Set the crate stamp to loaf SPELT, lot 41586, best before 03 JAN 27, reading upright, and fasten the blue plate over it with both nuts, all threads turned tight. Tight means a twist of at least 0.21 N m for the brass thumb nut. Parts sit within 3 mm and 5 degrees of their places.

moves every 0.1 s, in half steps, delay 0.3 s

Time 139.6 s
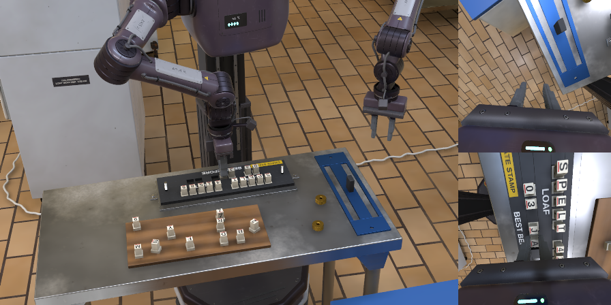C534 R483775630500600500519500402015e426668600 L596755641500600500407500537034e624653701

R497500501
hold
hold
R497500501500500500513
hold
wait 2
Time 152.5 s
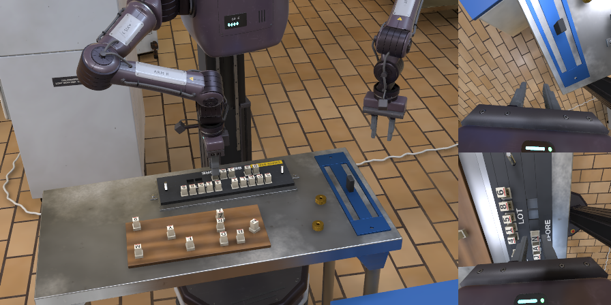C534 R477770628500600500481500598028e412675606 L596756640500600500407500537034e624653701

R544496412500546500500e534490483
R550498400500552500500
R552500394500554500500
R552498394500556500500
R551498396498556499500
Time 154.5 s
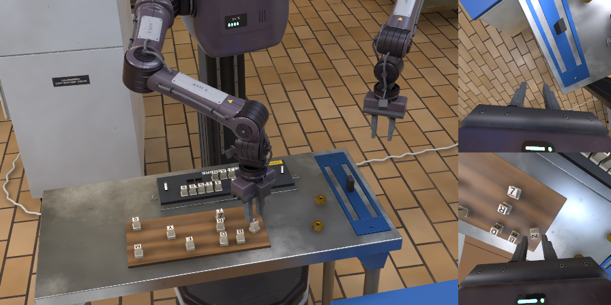C534 R504770572500600500573500568028e440674599 L596756640500600500407500537034e624653701

R496514503
hold
hold
R497498501500500500472
hold
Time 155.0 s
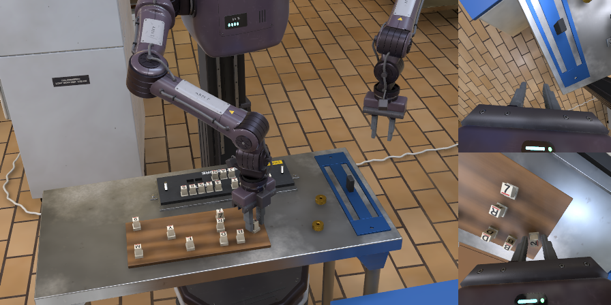C534 R504776572500600500573500569028e442677599 L596756640500600500407500537034e624653701

hold
hold
hold
hold
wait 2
R497488501
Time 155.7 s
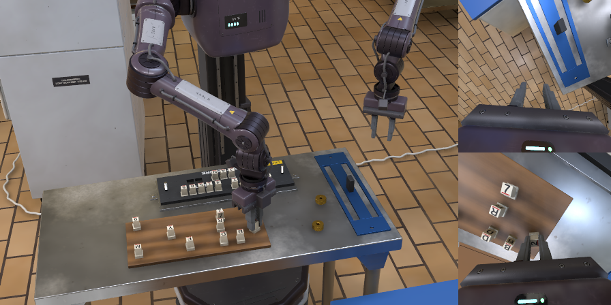C534 R504776572500600500573500569015e442677599 L596756640500600500407500537034e624653701

R497472501
R496450503
R494434508500498500500e487468494
R483444521500490500500e478462494
R470466539500480500500e466464497
R452484564500468500500e450476503
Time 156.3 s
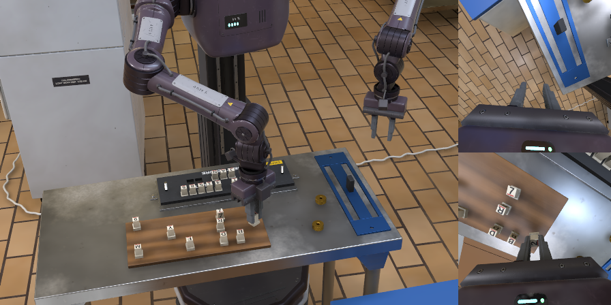C534 R504768572500600500573500569015e440675599 L596756640500600500407500537034e624653701

R437494583501456498500e433488511
R429500595501448498500e423492517
R423500603502446501500
R424500606502446501500
R425500604500444500500
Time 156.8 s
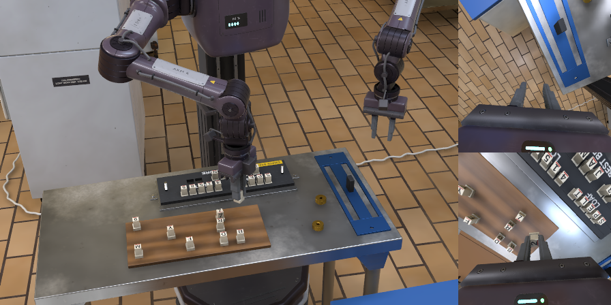C534 R493762588501600499550500587015e426667600 L596756641500600500407500537034e624653701

R429500599500446500500
R435500591502452501500e448496531
R446502572501462503500e460494523
R462508553500472500500e473500520
R478524534500484500500e485514513
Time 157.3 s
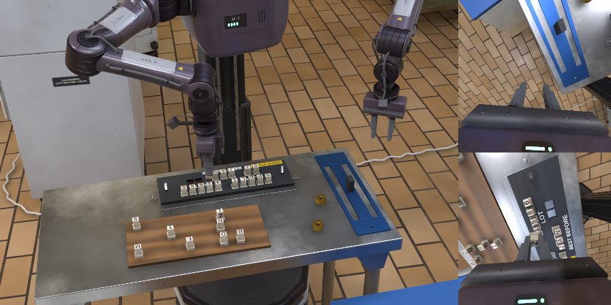C534 R473762616501600500500500600015e405666608 L596755641500600500407500537034e624653701

R488538516500492500500e495522506
R495542506e501522503
R496538503
R499522502
R499510502
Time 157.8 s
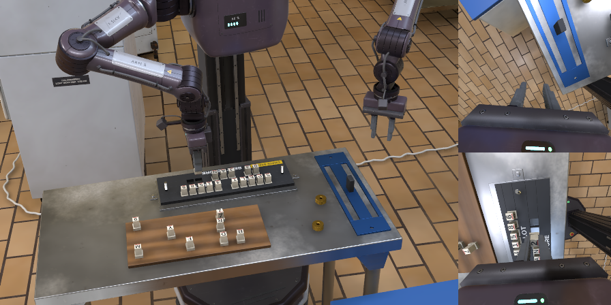C534 R465768627500600500480500598015e399668613 L596756640500600500407500537034e624653701

hold
hold
hold
hold
hold
R499500502
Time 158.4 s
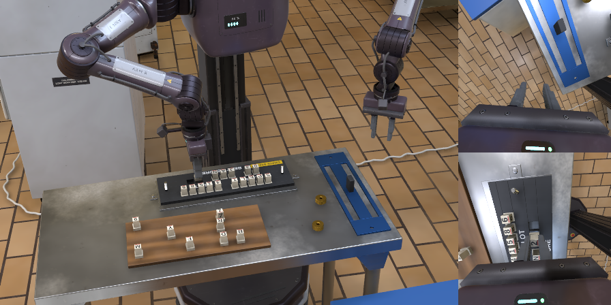C534 R465773627500600500481500598015e399671614 L596756640500600500407500537034e624653701

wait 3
R499502502
R501504503
R501508503
R499510502
R497510501
R499508502
R499508502
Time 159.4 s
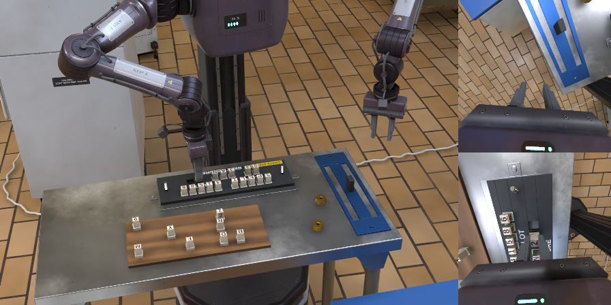C534 R465774627500600500481500598015e400672613 L596755640500600500407500537034e624653701

R499508502
R499506502
hold
hold
R499500502
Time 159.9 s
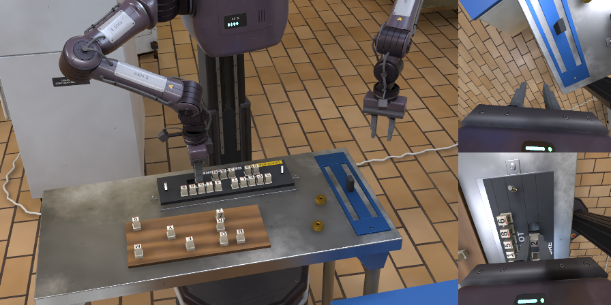C534 R465777627500600500481500598015e400673613 L596755640500600500407500537034e624653701

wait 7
R499500502500500500513
hold
hold
hold
hold
hold
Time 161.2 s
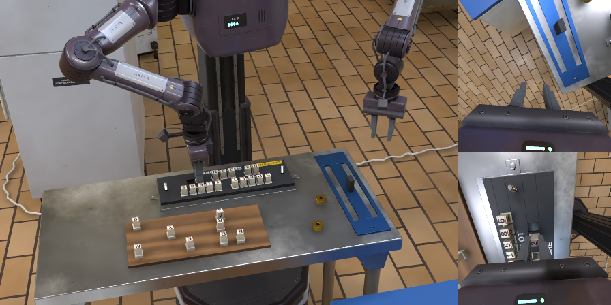C534 R466777627500600500481500598016e400673613 L596755640500600500407500537034e624653701

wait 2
R497486501
R497472501
R502454496
R504442486
R513456462500496500500
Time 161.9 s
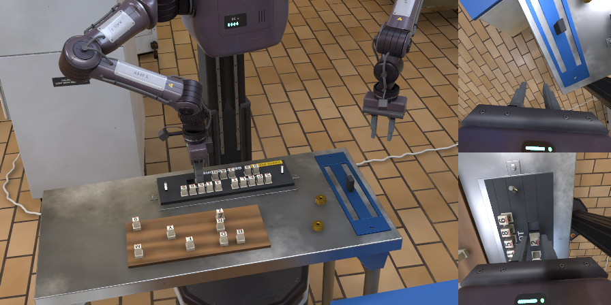C534 R465775627500600500481500598028e400672613 L596755640500600500407500537034e624653701

R525480437500494500500
R536494409500494500500e540490472
R544498388499492502500e552490465
R545500386500490500500e556492466
R541502393500492500500
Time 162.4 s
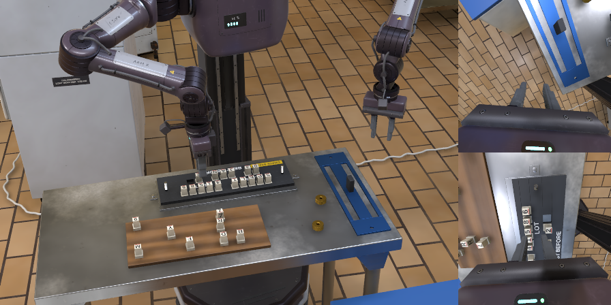C534 R470765616500600500478500597028e400668612 L596755641500600500407500537034e624653701

R533508416498494499500
R523514442498496499500
R511512468
R502504486500498500500
R500500496
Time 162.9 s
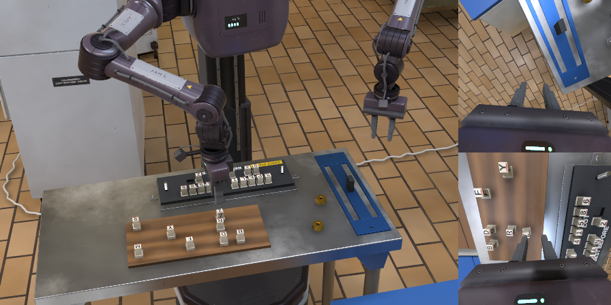C534 R481767587500600500471500596028e414666604 L596756640500600500407500537034e624653701

R498500499498500499500
hold
hold
R498508504
R498520504
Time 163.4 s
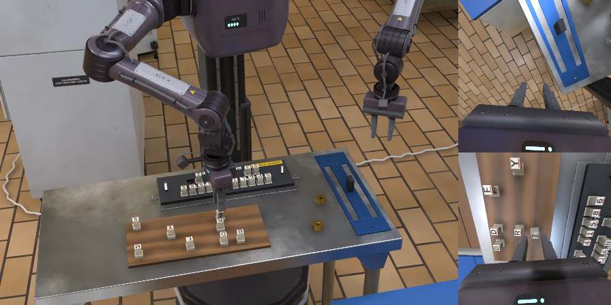C534 R482768584500600500470500595028e417667603 L596755640500600500407500537034e624653701

R496530503500498500500
R498536504
R499526502
R499512502
R499504502
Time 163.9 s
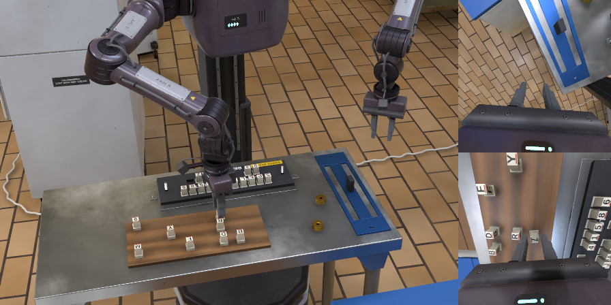C534 R481773584500600500469500595028e418669603 L596756640500600500407500537034e624653701

hold
hold
R497498501500500500472
hold
hold
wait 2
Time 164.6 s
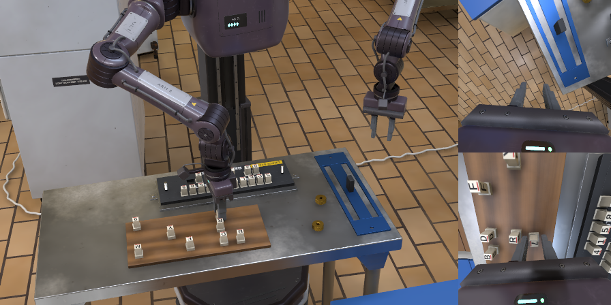C534 R482776584500600500469500595028e419671603 L596756640500600500407500537034e624653701

hold
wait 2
R499488502
R499472502
R498448504500498500500
R497434507500492500500e489466499
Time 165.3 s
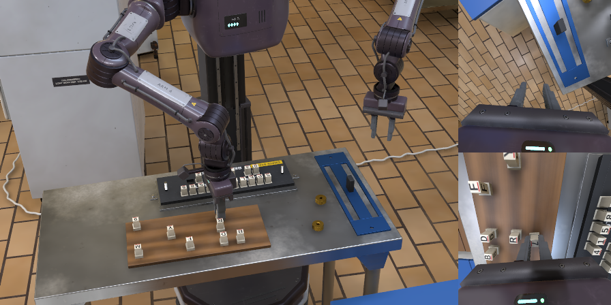C534 R481776584500600500469500595015e419671603 L596756640500600500407500537034e624653701

R491446515500474500500
R486468524500452500500
R479486534500428500500
R474496545500408500500
R472498551500396500500e478482509
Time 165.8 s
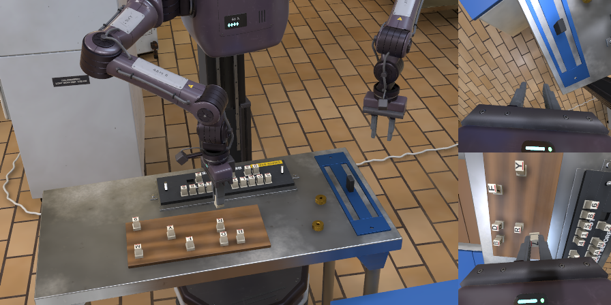C534 R481764586500600500460500592015e415665603 L596755640500600500407500537034e624653701

R471498553500392500500
R471500553500392500500
R470500554500392500500
R471498553500392500500
R471500553500392500500e479490512
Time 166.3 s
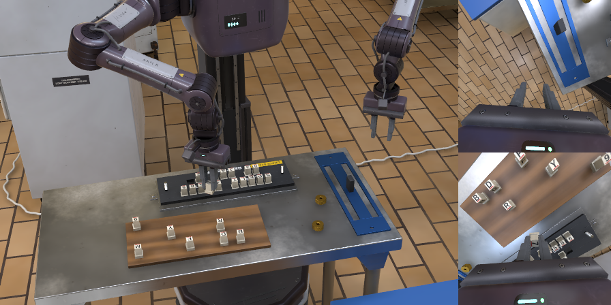C534 R474762597500600500404500528015e408661606 L596755640500600500407500537034e624653701

R471500553500390500500e481488513
R471498553500392500500e478492514
R472500551500394500500
R473500549500398500500e475512521 Le502500496
R476500542500412500500e476514522
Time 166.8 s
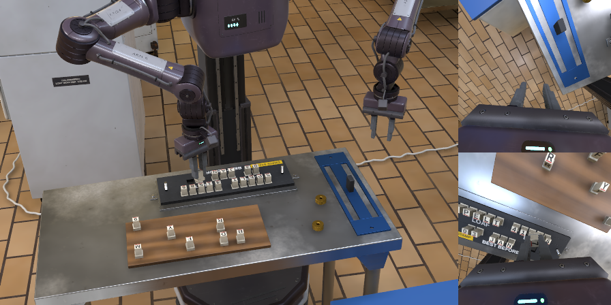C534 R467762612500600500428500431015e401659611 L596756640500600500407500537034e624654701

R479506534500430500500
R487522523500454500500
R493536514500474500500e501526503
R495542506500488500500e506528501
R497538501500496500500e509520495
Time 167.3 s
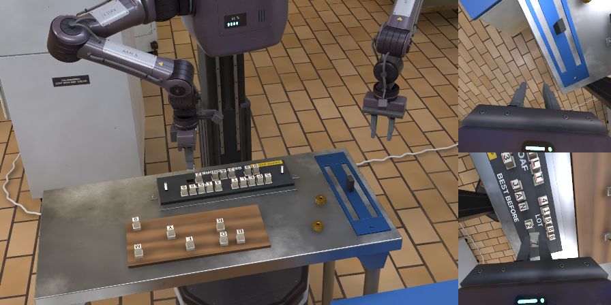C534 R460763624500600500507500400015e394660616 L596755641500600500407500537034e624654701

R499524502
R498512504
R499504502
hold
hold
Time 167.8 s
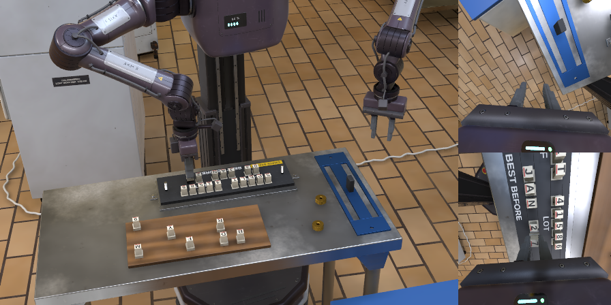C534 R459772626500600500520500402015e395666616 L596756640500600500407500537034e624654701

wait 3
R499500502
R499504502
R499506502
R499508502
R499508502
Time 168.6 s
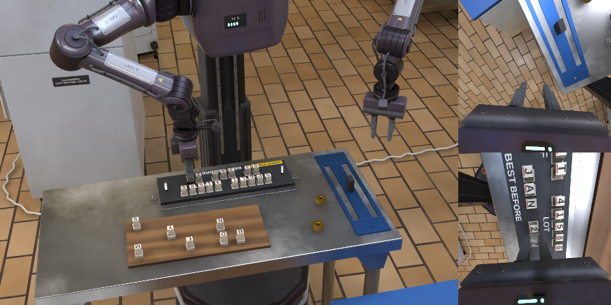C534 R459773625500600500519500402015e395666616 L596755640500600500407500537034e624654701

R499508502
R499508502
R499510502
R499508502
hold
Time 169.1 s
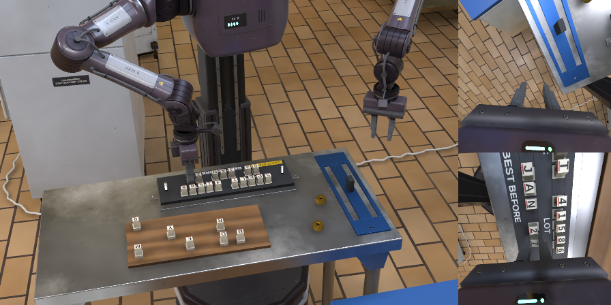C534 R459775626500600500519500402015e396667616 L596755640500600500407500537034e624654701

hold
R499500502498500499513
hold
R499500502500500500500
hold
hold
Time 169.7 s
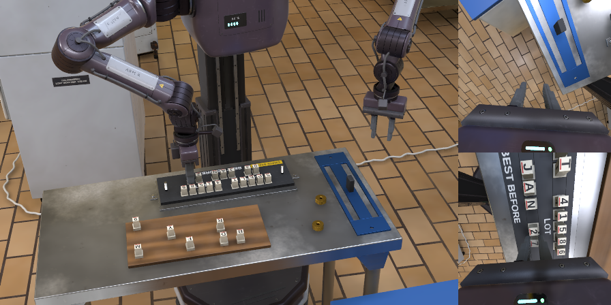C534 R459777626500600500519500402015e396668615 L596755640500600500407500537034e624654701

hold
hold
hold
R497486501 L496498498500498500500
R497474501 L490498493500494500500
R500462500 L475498477500484500500
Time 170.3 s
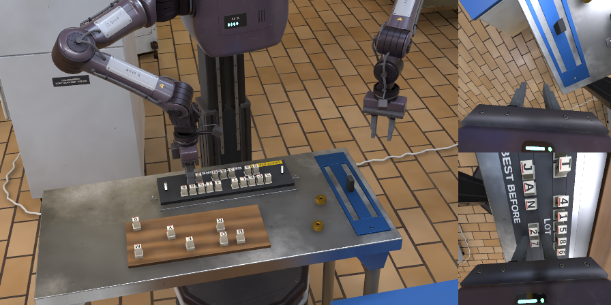C534 R459777626500600500519500402028e396668615 L596755640500600500407500537034e624654701

R506458496500502500516 L461498462500474500500
R520472481500508500500 L446500446500464500500e479494422
R538488462500514500500 L435500432500456500500
R558498443500520500500 L434506429498454499500
R574500427500526500500 L437516437500456500500
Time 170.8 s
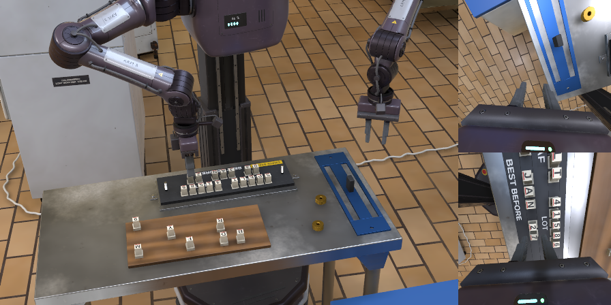C534 R460768625500600500518500402028e394665616 L589755634500600500403499523034e622654694

R584498420500530500500e587502452 L451530453500466500500
R589496418500530500500e591500457 L467540467498476499500
R593496416498530499500e590504465 L481538484498486499500
R591498415498532499500e592510473 L492530494497494501500
R591498415500532500500e596512479 L497518501
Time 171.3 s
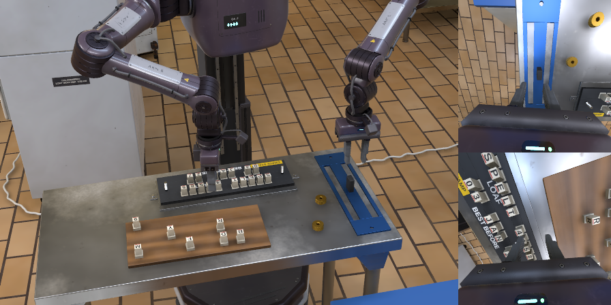C534 R479768605500600500495500400044e411665605 L573761617500600501401500485034e613657672

R588498417500530500500e600510485 L501508503500500500500
R581498423498528499500 L501502503
R571498429498526499500
R554500446498520499500
R537504464498514499500
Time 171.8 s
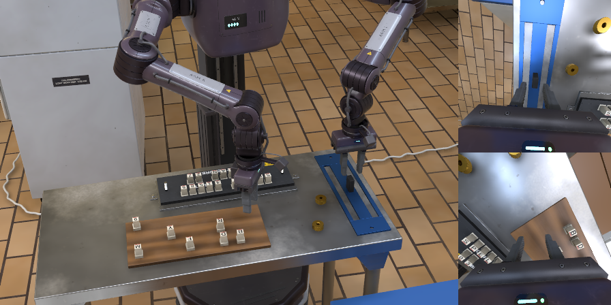C534 R504768581500600501466500406044e437667598 L572767615500600500402500480034e610662668

R517506482
R504508491498502499500
hold
hold
hold
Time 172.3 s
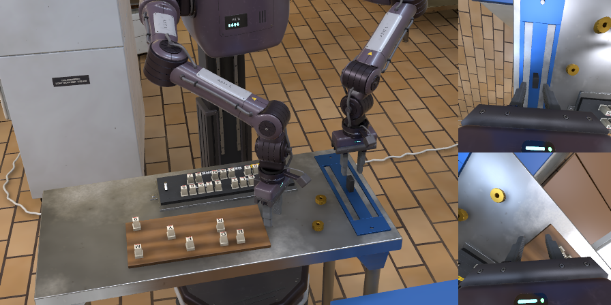C534 R516769570500600500453500412044e454669598 L572767615500600500402500480034e610662668

hold
L496504503
L496512503
L498524504
L498532504
L499530502
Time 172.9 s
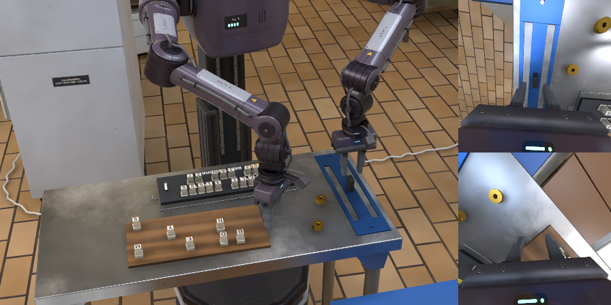C534 R516770569500600500453500412044e454670598 L572767615500600500402500480034e610662668

L499524502
L497512501
L496504503
hold
hold
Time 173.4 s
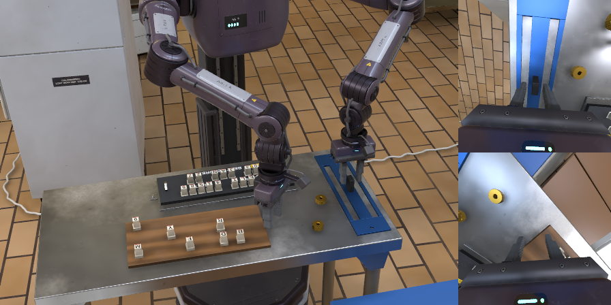C534 R516770569500600500453500412044e454670598 L572775615500600500402500480034e609666666

L499498502500500500466
hold
hold
hold
hold
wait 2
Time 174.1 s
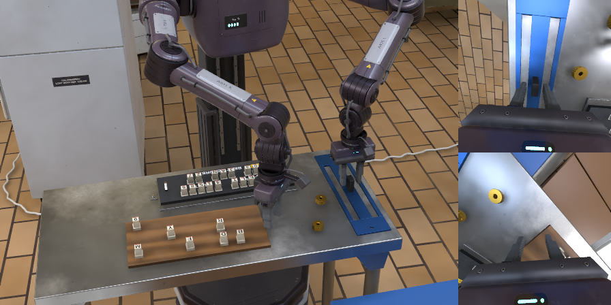C534 R516770569500600500453500412044e454670598 L572776615500600500402500480034e608666666

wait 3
L499488502
L499474502
L497448501
L495426502500498500500e505462503
L486430502498494499500e503466499
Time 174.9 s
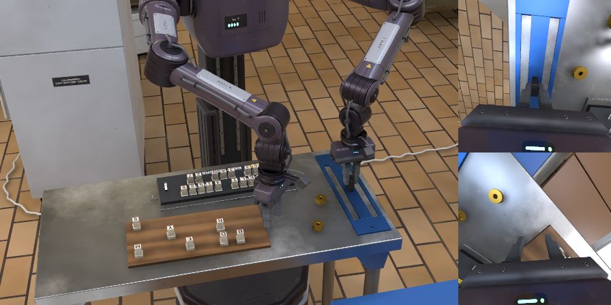C534 R516770569500600500453500412044e454670598 L572775616500600500402500480014e609666667

L470450503498486499500e496484494
L448472507500474500500e484500477
L426488507502464501500e472512465
L410498508500458500500e463520456
L402498511500454500500e458520454
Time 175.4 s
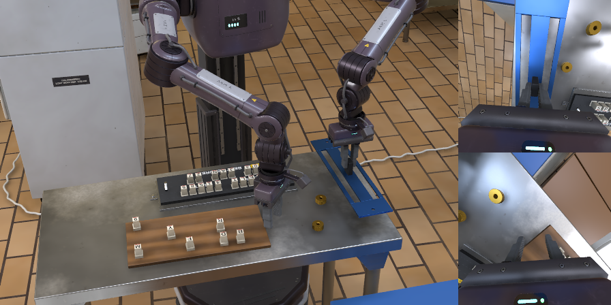C534 R516770569500600500453500412044e454670598 L569760616500600499403500474014e610659668

L399496512500450500500e453520454
L398494510500450500500e440502445
L397498511499450502500e434500447
L399498512499450502500e429494449
L400496510500450500500e425500453
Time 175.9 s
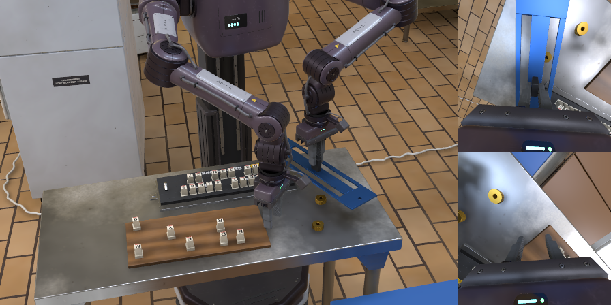C534 R516770569500600500453500412044e454670598 L545759618500600500422500437014e601663657

L402496511500450500500e419498455
L400496510499448502500e420500464
L401498513500448500500e415506469
L402494511499450502500e411502473
L410498513500454500500e418510481
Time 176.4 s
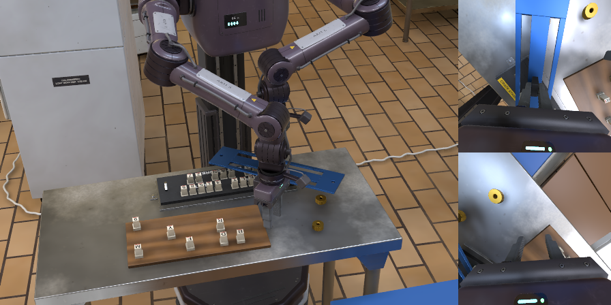C534 R516770569500600500453500412044e454670598 L517759621500600500461500408014e580662644

L421496509499460502500e430516489
L436500510499466502500e447518495
L457504506499478502500
L478512505500488500500
L492512503500494500500
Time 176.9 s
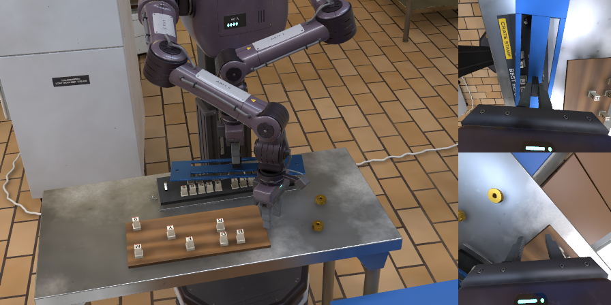C534 R515770569500600500453500412044e454670598 L491759623501600500507500400014e557665638

L498508504
L500502504
L501498503
hold
L501498503500498500500
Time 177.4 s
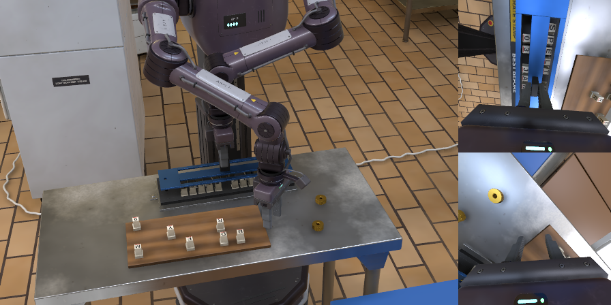C534 R515770569500600500453500412044e455670598 L484763624500600500519500402014e551668638

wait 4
L503496504
hold
L503496504
hold
hold
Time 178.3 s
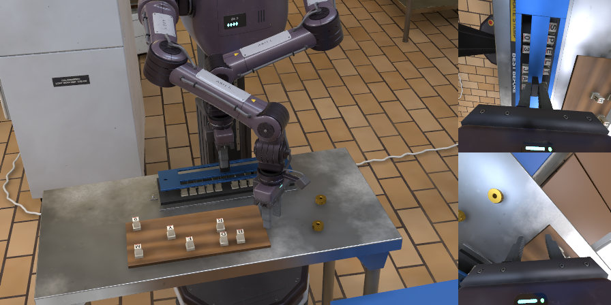C534 R515770569500600500453500412044e454670598 L484763624500600500520500402014e551669638

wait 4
L497498501
L497500501
L498502504
L501506503
L501506503
L501504503
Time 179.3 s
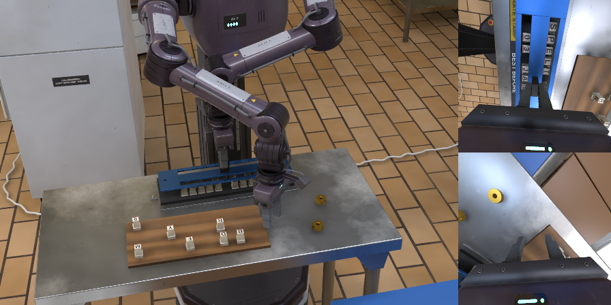C534 R515770569500600500453500412044e454670598 L484763624500600500520500402014e551669638

hold
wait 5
L503498504
L503504504
L501508503
L501508503
